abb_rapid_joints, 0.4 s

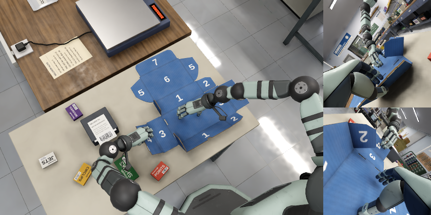R joints 100 19 45 84 2 -14 -85, 536 5 20, 5 15 -99, 28 95 16, 74, tips 13 -5 104, 18 82 105, 3 82 105, -10 82 102. L joints 102 34 5 67 -65 -40 -70, 517 215 54, 6 -43 -90, -13 89 -43, 15, tips 12 -22 105, 18 -51 105, 3 -50 105, -10 -49 103. Torso joints 745. Base. Camera 211 340 1210, 32 -19 -93, -45 -89 3
T_ROB_R: MoveAbsJ [100.5,19.0,45.1,84.0,1.9,-14.5,-85.4], vmax, fine, tool0;
T_ROB_R: g_MoveTo 74.2;
T_ROB_R: Set_thumb [13.1,-5.0,104.4];
T_ROB_R: Set_index [17.7,81.8,105.5];
T_ROB_R: Set_middle [3.4,81.9,105.2];
T_ROB_R: Set_ring [-10.4,82.0,102.2];
T_ROB_L: MoveAbsJ [101.9,34.4,5.0,67.3,-65.5,-40.0,-70.0], vmax, fine, tool0;
T_ROB_L: g_MoveTo 15.4;
T_ROB_L: Set_thumb [12.5,-22.5,104.7];
T_ROB_L: Set_index [17.5,-50.7,105.2];
T_ROB_L: Set_middle [3.1,-50.4,105.2];
T_ROB_L: Set_ring [-10.5,-49.2,102.6];
Set_torso [745.1];
Set_base [0.0,0.0,0.0];

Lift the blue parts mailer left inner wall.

T_ROB_R: MoveAbsJ [96.8,19.8,44.9,82.4,-1.2,-14.4,-87.4], vmax, fine, tool0;
T_ROB_R: g_MoveTo 59.1;
T_ROB_R: Set_thumb [13.1,11.0,105.4];
T_ROB_R: Set_index [17.6,82.3,105.6];
T_ROB_R: Set_middle [3.4,82.2,104.7];
T_ROB_R: Set_ring [-10.5,81.6,102.2];
T_ROB_L: MoveAbsJ [101.6,34.3,5.3,66.9,-65.4,-40.1,-69.8], vmax, fine, tool0;
T_ROB_L: g_MoveTo 6.8;
T_ROB_L: Set_thumb [12.9,-23.5,104.2];
T_ROB_L: Set_index [17.5,-42.9,105.3];
T_ROB_L: Set_middle [3.1,-42.0,105.3];
T_ROB_L: Set_ring [-10.5,-42.2,101.7];
Set_torso [743.9];
Set_base [0.0,0.1,0.0];
